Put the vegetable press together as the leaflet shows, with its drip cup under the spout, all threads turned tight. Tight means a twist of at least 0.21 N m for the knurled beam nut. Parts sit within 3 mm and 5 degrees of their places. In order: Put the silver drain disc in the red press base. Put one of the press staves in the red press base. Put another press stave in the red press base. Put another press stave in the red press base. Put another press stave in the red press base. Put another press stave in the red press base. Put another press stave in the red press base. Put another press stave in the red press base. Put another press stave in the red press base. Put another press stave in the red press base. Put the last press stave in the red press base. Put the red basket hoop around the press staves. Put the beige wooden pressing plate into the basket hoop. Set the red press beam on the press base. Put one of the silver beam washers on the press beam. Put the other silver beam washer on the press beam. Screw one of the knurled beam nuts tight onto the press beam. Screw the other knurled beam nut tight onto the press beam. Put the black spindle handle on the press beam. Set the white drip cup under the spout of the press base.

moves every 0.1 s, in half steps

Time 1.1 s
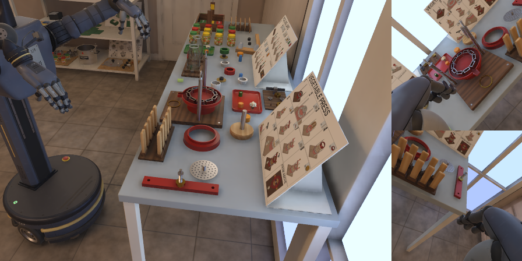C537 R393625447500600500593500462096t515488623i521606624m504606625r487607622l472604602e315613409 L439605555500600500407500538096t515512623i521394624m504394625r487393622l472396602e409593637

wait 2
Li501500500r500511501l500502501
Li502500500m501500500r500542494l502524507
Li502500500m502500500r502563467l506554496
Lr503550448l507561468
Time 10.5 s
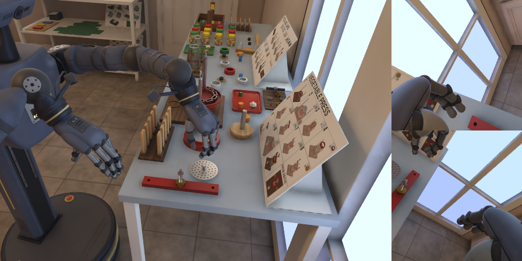C537 R447625380500600500597500476096t515488623i521606624m504606625r487607622l472604602e375613331 L509636409500600500428500569026t515474624i524433625m506433625r490460566l479461560e453605494

L499498498 B500500539
B500500530
R497500497 B500500521
L499500498 B500500511
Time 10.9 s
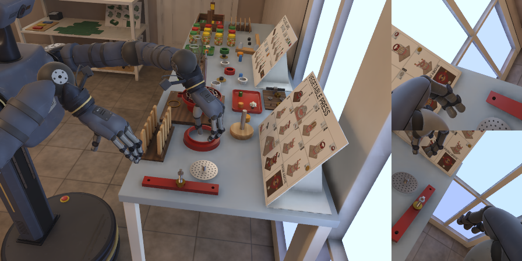C537 R455625390500600500599500486096t515488623i521606624m504606625r487607622l472604602e388613335 L514636425500600500421500562026t515474624i524433625m506433625r490460566l479461560e450605504

R499500498 L497500495
hold
hold
hold
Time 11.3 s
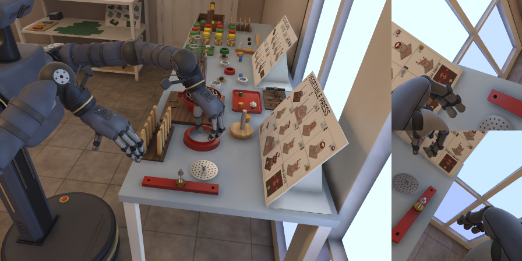C537 R456625391500600500599500487096t515488623i521606624m504606625r487607622l472604602e389613335 L514636425500600500421500561026t515474624i524433625m506433625r490460566l479461560e449605504

hold
L501520502
L501544502
L503566503
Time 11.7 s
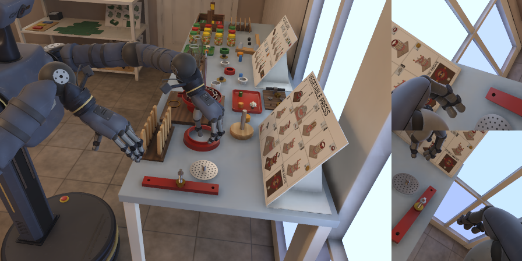C537 R455625391500600500599500486096t515488623i521606624m504606625r487607622l472604602e389613335 L514640426500600500421500561026t515474624i524433625m506433625r490460566l479461560e450607505

L501580502
L500586500
L500584500e505538510
L500570500
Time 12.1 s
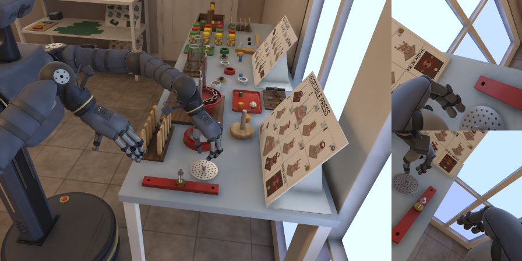C537 R456625391500600500599500486096t515488623i521606624m504606625r487607622l472604602e389613335 L515658426500600500421500561026t515474624i524433625m506433625r490460566l479461560e452617508

L499552502
L498528499
L500508500
hold
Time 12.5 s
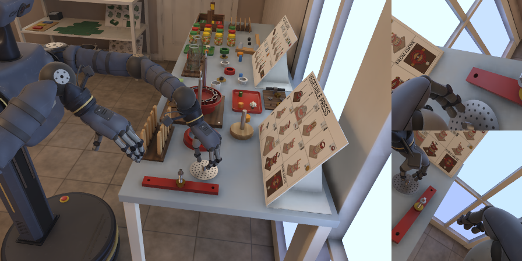C537 R456625391500600500599500486096t515488623i521606624m504606625r487607622l472604602e389612335 L515666426500600500421500561026t515474624i524433625m506433625r490460566l479461560e452620508

hold
hold
hold
L499498502
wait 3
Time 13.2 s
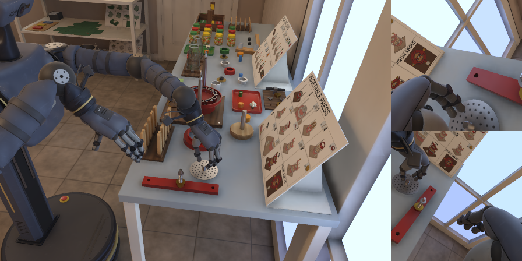C537 R456625391500600500599500486096t515488623i521606624m504606625r487607622l472604602e389612335 L515665426500600500421500561026t515474624i524433625m506433625r490460566l479461560e452620508

L502512501
L504524501
L502528501
L500524500t500496500i500504500m500503500
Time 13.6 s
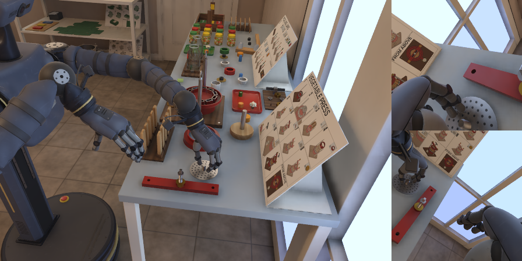C537 R456625391500600500599500486096t515488623i521606624m504606625r487607622l472604602e389612335 L515670426500600500421500561026t515474624i524433625m506433625r490460566l479461560e452622508

L500516500t500495500i500505500m500504500
L500504500499498498500t500495500i500505500m500504500
Lt500496500i500505500m500504500
L500500500500500500500t500496500i500505500m500504500
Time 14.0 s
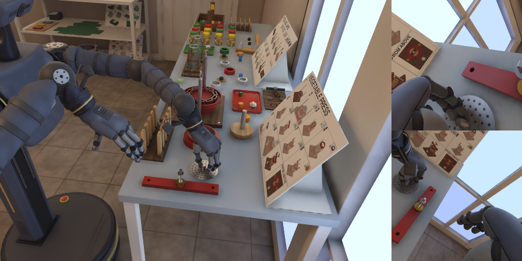C537 R456625391500600500599500486096t515488623i521606624m504606625r487607622l472604602e389612335 L515671426501600500420501561015t515469624i524440625m506438625r490460566l479461560e452624509

Lt500501500i500505500m500504500
Li500505500m500504500
Lt500502500i500505500m500504500
Li500506500m500504500
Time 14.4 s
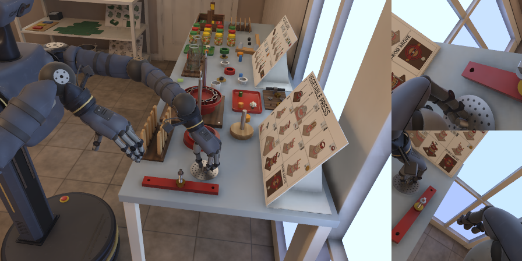C537 R456625391500600500599500486096t515488623i521606624m504606625r487607622l472604602e389612335 L515671426500600500420500561011t515470624i524445626m506443625r490460566l479461560e452624508

Li500501499m500504500
Lm500504500
Lm500504500
Lt501496500i499503500m500500499
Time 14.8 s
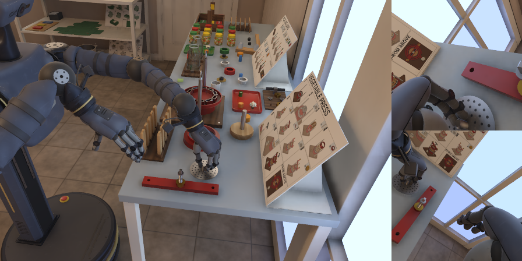C537 R456625391500600500599500486096t515488623i521606624m504606625r487607622l472604602e389612335 L515671426500600500420500561009t515470624i524446625m506447626r490460566l479461560e452624508

Lt501491498i499505499m500502498r500500498l500500498
Lt501494499i499504500m500500499r500500497l501500497
Li499503499m500501499r500500497
Lt500495499i499503499r500500497l501499497
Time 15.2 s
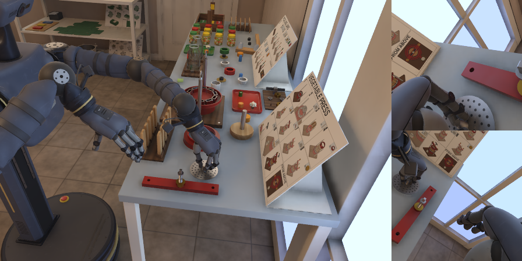C537 R456625391500600500599500486096t515488623i521606624m504606625r487607622l472604602e389612335 L515671426500600500420500561007t515469624i524447626m506446624r490460563l479461557e452624508

Lm500502499r500500497
L499496502l500500498
L499480502r500499498l500499498
L501456502
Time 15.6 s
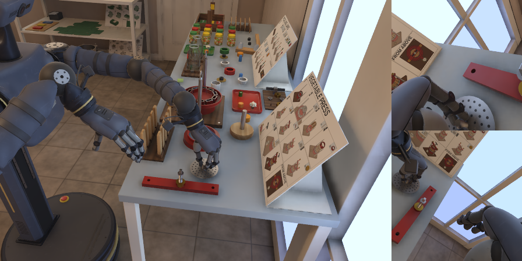C537 R456626391500600500599500486096t515488623i521606624m504606625r487607622l472604602e389612335 L515669426500600500420500561007t515468625i524447626m506446624r490459560l479460554e452623509

L503432511t501494498
L507420525i499504498r499499499e502456515
L518422551t501493498r499499498l500500499e503458532
L529436577t501492498i499505498m500503499e502470551
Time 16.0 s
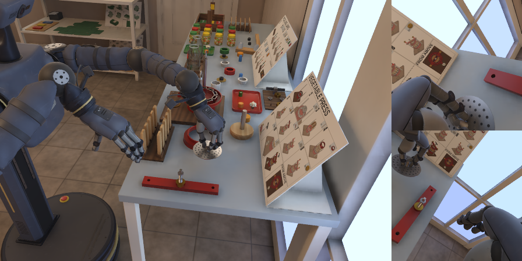C537 R456625390500600500599500486096t515488623i521606624m504606625r487607622l472604602e389613335 L518653434501600500420501561006t515468624i524447625m506446624r490458558l478459553e452615513

L537454596r500499498l500499498
L538468605r500499498
L539474607t501493498
L539476609
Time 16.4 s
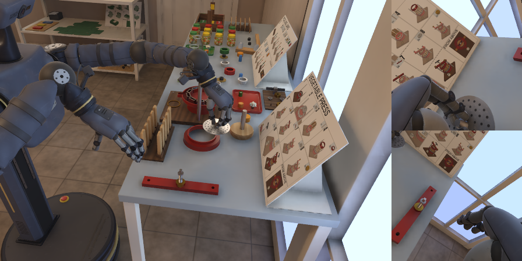C537 R456625391500600500599500486096t515488623i521606624m504606625r487607622l472604602e389613335 L526646454501600500421501561006t515468624i524447625m507446625r490458556l478458551e452613527

L536476611e494492555
L532478611e493490552
L523480613e490496557
L514484615e486500563
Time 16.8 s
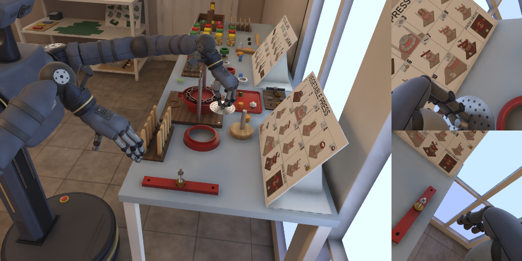C537 R456625391500600500599500486096t515488623i521606624m504606625r487607622l472604602e389613335 L532642479500600500421500561006t515468624i524447625m507446625r490458556l478458551e451612539

L500490615e478504575
L483498614e473508584
L462506608
L442514598
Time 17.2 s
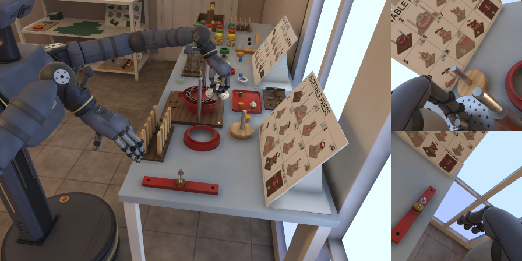C537 R456625391500600500599500486096t515488623i521606624m504606625r487607622l472604602e389613335 L527642506501600500420501561006t515468624i524447625m507446625r490458556l478458551e444614558

L432518589
L433520578
L451526552
L473528528
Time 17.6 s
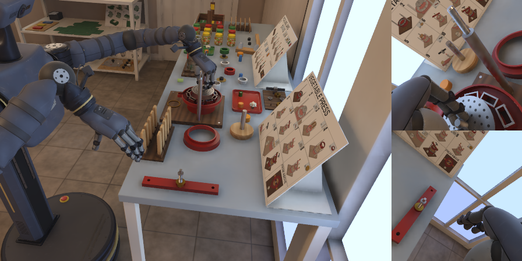C537 R455625391500600500599500486096t515488623i521606624m504606625r487607622l472604602e389613335 L515647521501600500420501561006t515468624i524448625m506446625r490458556l478458551e432619576

L491518508
hold
hold
hold
hold
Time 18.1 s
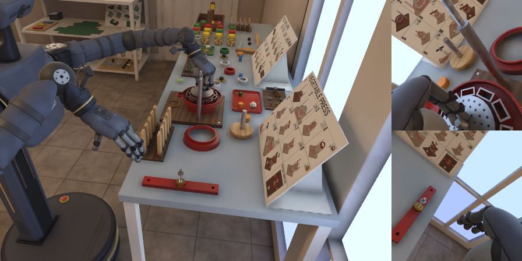C537 R456625391500600500599500486096t515488623i521606624m504606625r487607622l472604602e389613335 L515649522500600500420500561006t515468624i524448625m506446625r490458556l478458551e431620578

hold
L500502500
L501506498
L499508498
L499510498
